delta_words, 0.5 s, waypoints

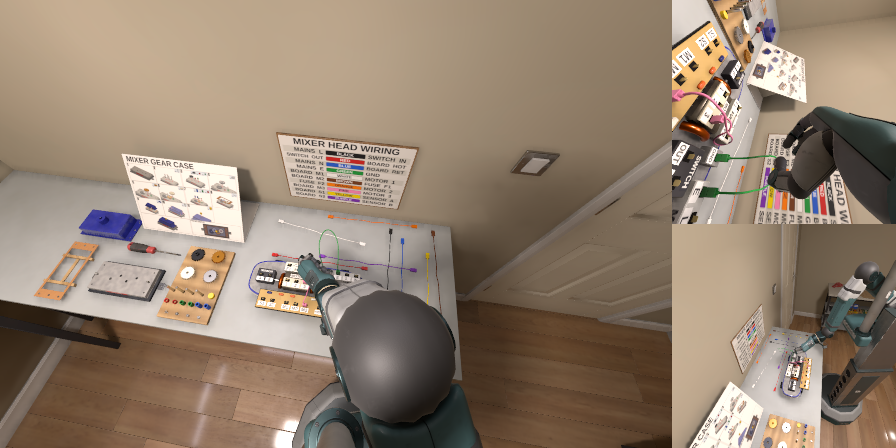R -47 721 314, 23 71 67, -84 -21 51, 8, tips 17 31 106, 18 64 108, 7 44 74. Base. Head 82 58. Camera 931, 0 85 53, 100 0 0

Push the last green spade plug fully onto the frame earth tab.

R right 2 up 28 away 7 tipnear 16 cw 15 tipleft 16 open 1t500499500i500500500m500500500 B500500500
